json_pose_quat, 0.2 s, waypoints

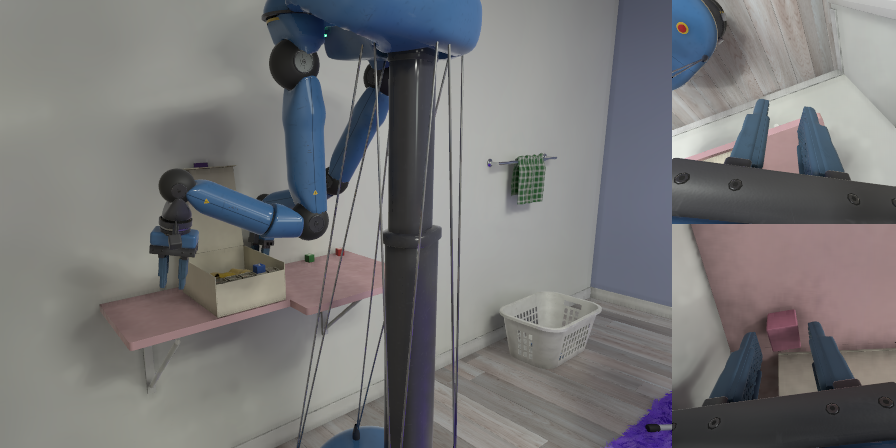R 570 -162 48, 3 19 -98, -98 18 0, 46. L 263 456 211, 19 0 -98, 75 64 15, 30. Base. Camera -609 1116 556, 53 -82 -21, -84 -54 -1
{"right": {"position": [0.570, -0.162, 0.048], "rotation": [0.073, -0.638, 0.764, 0.063], "gripper": 0.046}, "left": {"position": [0.263, 0.456, 0.211], "rotation": [0.088, 0.421, 0.902, 0.041], "gripper": 0.030}, "base": [0.000, 0.000, 0.000]}

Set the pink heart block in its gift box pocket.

{"right": {"position": [0.571, -0.159, 0.038], "rotation": [0.073, -0.638, 0.764, 0.062]}}
